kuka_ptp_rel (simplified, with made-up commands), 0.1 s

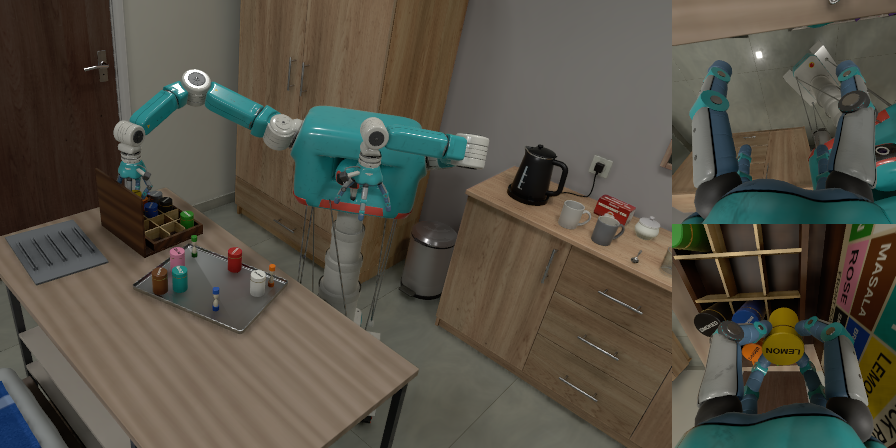R joints 67 118 -91 86 -66 70 -119, 270 -699 134, 0 0 -100, 12 -99 0, 38, tips 0 -26 123, 25 0 123, 0 25 123, -26 0 123. L joints 113 35 -73 86 -66 97 -13, 417 31 309, 0 0 -100, 0 -100 0, 126, tips 0 73 123, 73 0 123, 0 -73 123, -73 0 123. Torso joints 422. Base. Camera 1819 7 1071, -86 -3 -51, -10 99 12

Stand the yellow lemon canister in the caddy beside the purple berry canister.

R: PTP_REL {A1 -1.05, A2 -0.80, A3 -1.07, A4 0.09, A5 0.37, A6 -2.27, A7 -0.08}
R: GRIP(22.7)
